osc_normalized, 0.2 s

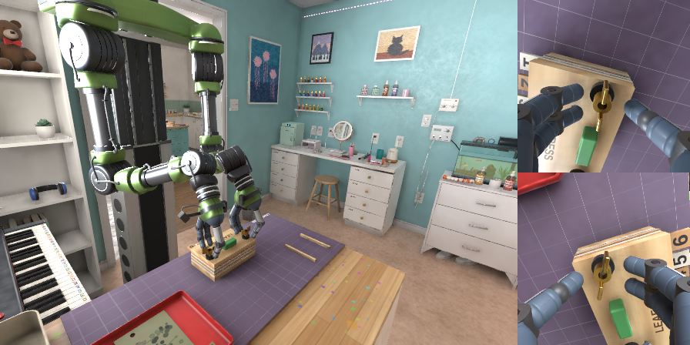R 469 -164 958, -3 1 -100, -95 32 3, 38, tips 0 -28 146, 12 27 147, -12 27 147. L 487 -25 952, 0 -5 -100, 100 5 -1, 38, tips 0 28 146, 12 -27 147, -12 -27 147. Base. Camera 903 -597 1370, -52 80 -30, 83 56 4

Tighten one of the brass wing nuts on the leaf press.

[-0.031, 0.002, 0.010, 0.000, -0.033, -0.001, 0.34, 0.000, 0.000, 0.000, 0.000, 0.000, 0.000, 0.000, 0.000, 0.000, -0.049, -0.088, 0.002, -0.083, 0.013, -0.025, 0.34, 0.000, 0.000, 0.000, 0.000, 0.000, 0.000, 0.000, 0.000, 0.000, 0.000, 0.000, 0.000]
